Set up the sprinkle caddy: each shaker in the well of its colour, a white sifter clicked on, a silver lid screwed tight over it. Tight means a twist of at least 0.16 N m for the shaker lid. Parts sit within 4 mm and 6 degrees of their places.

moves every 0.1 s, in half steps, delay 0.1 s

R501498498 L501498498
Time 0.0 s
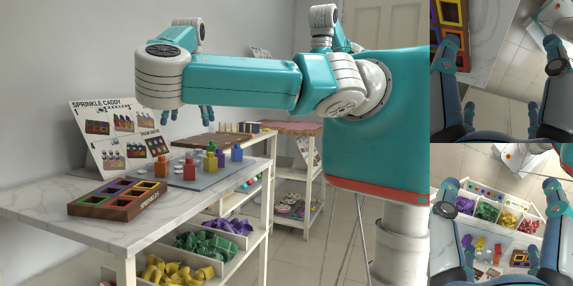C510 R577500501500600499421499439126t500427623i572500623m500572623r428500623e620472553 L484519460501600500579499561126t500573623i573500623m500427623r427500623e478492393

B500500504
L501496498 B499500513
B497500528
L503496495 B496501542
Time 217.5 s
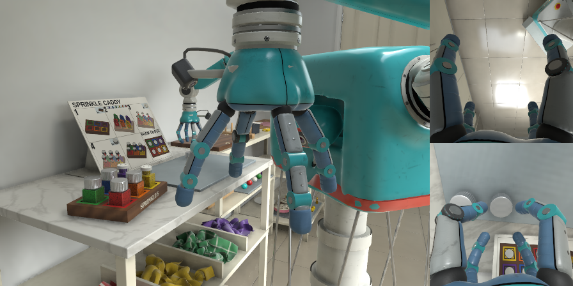C510 R473555600500600500408500460053t500467623i534500623m500533623r466500623e533469576 L511519325500600501474499596126t500573623i573500623m500427623r427500623e570492293

hold
R501524498
R502552496
R502558496
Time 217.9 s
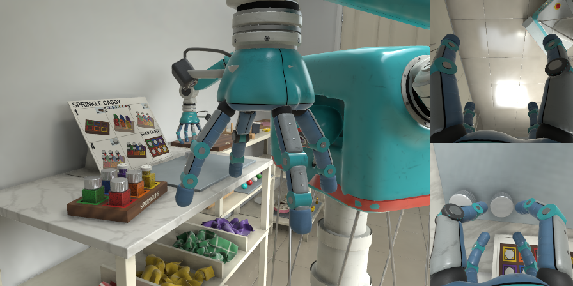C510 R473561600500600500408500461053t500467623i534500623m500533623r466500623e531471576 L511519325500600501474499596126t500573623i573500623m500427623r427500623e570492293

R503548499
R502532501
R500520500
hold
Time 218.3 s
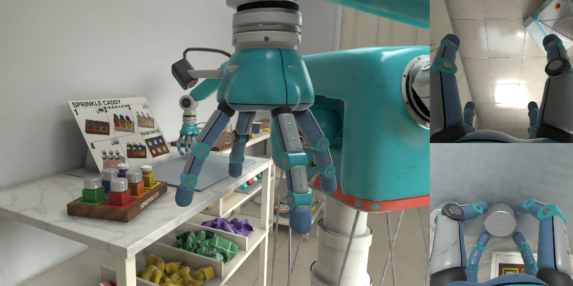C510 R473569600500600500408500461053t500467623i534500623m500533623r466500623e529476577 L511519325500600501474499596126t500573623i573500623m500427623r427500623e570492293

hold
R502496501
hold
Rt500504500i497500500m500496500r505500500
Rt500510500i490500500m500490500r511500500
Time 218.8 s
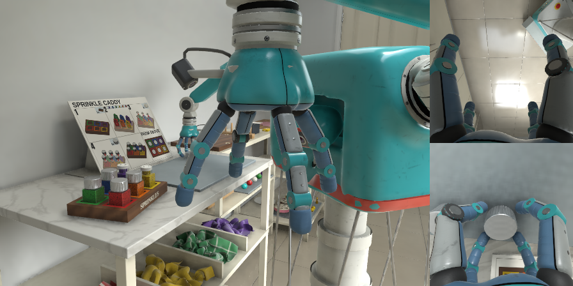C510 R473570600500600500408500461050t500469623i532500623m500532623r468500623e529476577 L511519325500600501474499596126t500573623i573500623m500427623r427500623e570492293

Rt500507498i491500498m500490498r511500497
Rt500502500i498500500m500498500r503500500
Rt500499500i496500500m500499500r501500500
Rt500508498i490500497m500489497r511500497
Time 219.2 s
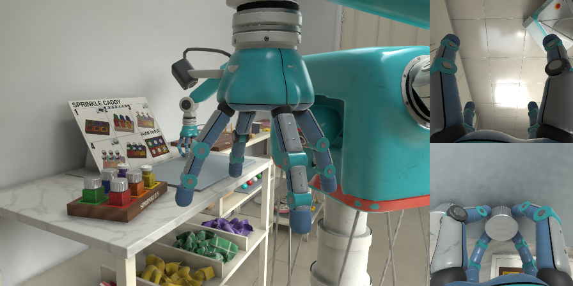C510 R473570600500600500408500461041t500473623i527500623m500527623r473500623e529476577 L511519325500600501474499596126t500573623i573500623m500427623r427500623e570492293

R500488500500496500500t500518492i475500489m500475488r526500488
R498466499500480500500t500526486i466500479m500465478r536500477
R494442495499460502500t500522488i469500482m500469481r532500480
R478422482499442502500t500517492i476500488m500476488r525500487
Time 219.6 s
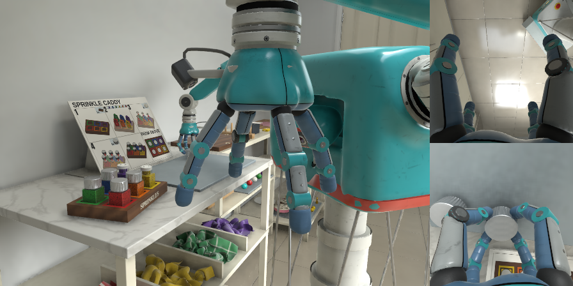C510 R472563599500600500415500447034t500476622i524500622m500524622r476500622e530473576 L511519325500600501474499596126t500573623i573500623m500427623r427500623e570492293

R460412464500428500500
R437424442500420500500t500519491i473500485m500473485r528500484
R422446423500420500500t500521489i470500482m500470482r531500481
R418470410500420500500t500524487i467500479m500467479r534500478
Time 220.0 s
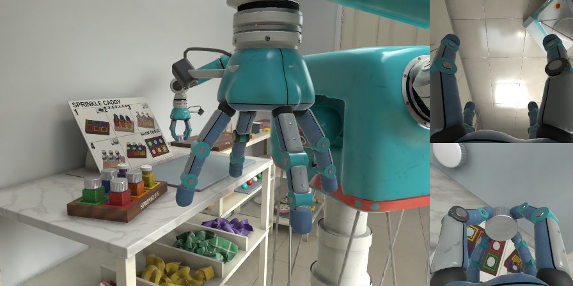C510 R457547585500600500465500406034t500476622i524500622m500524622r476500622e527473576 L511519325500600501474499596126t500573623i573500623m500427623r427500623e570492293

R419486402499422502500
R424494393499420502500i467500480
R428496388500420500500m500467480
R439496385500422500500e430540465
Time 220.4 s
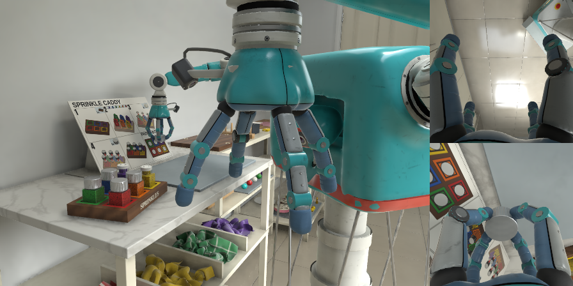C510 R441547562501600500524500403034t500476622i524500622m500524622r476500622e513485572 L511519325500600501474499596126t500573623i573500623m500427623r427500623e570492293

R450494381499422502500e436528462
R458494374499420502500t500518491i474500486m500474486r527500485e439524456
R466496376499422502500t500516493i477500489m500476489r525500488e442526455
R477496375499422502500t500518492i475500487m500474487r526500486
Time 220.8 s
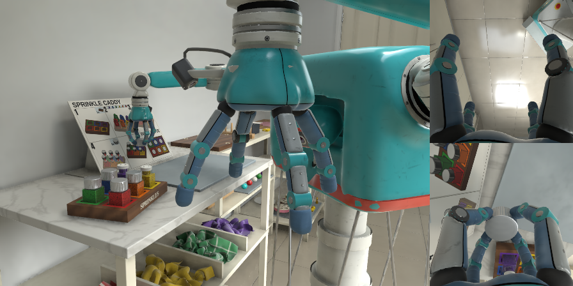C510 R432547538500600500570500428035t500476622i524500622m500524622r476500622e499491563 L511520325500600501474499596126t500573623i573500623m500427623r427500623e570492293

R485494372499422502500t500520490i472500484m500471484r530500483
R495496370499420502500t500519491i473500485m500473485r528500484
R502496371500420500500t500517492i477500488m500476488r525500487
R508496386500422500500
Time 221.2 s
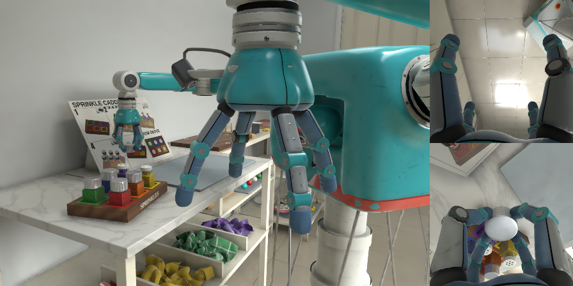C510 R429547510500600500598500480035t500476622i524500622m500524622r476500622e488496551 L511519325500600501474499596126t500573623i573500623m500427623r427500623e570492293

R512496399499424502500
R512494421499434502500
R511496447500450500500
R506496474500472500500
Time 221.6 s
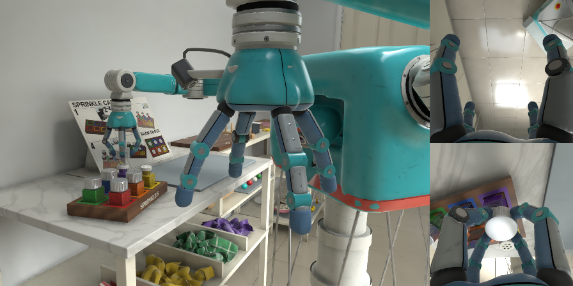C510 R431547492500600500595500532035t500476622i524500622m500524622r476500622e482498542 L511520325500600501474499596126t500573623i573500623m500427623r427500623e570492293

hold
hold
R502496501
R502498501
R502506501
